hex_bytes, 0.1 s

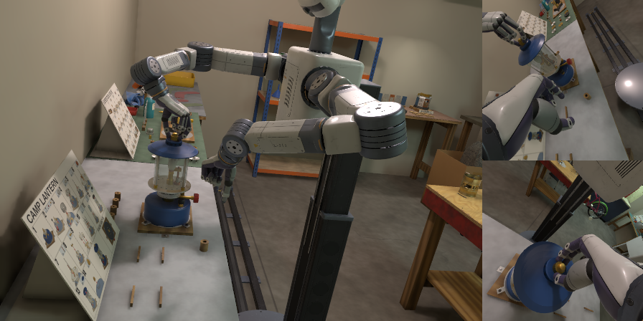R -156 407 1313, 0 100 0, 99 0 11, 20, tips 15 28 124, 24 63 126, 6 64 126, -10 40 66, -21 39 59. L 13 476 1060, 0 100 0, 40 0 -92, 27, tips 15 -18 125, 15 -76 125, 6 -43 74, -10 -40 66, -21 -39 60. Base. Camera 1538, 5 33 94, 99 -15 0

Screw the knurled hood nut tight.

800800800800800800F2D8068227FB7FC80D7FE80080C7FC800800800800800800800800800800800800B88800800800800800800800800800800800800800800800800800800
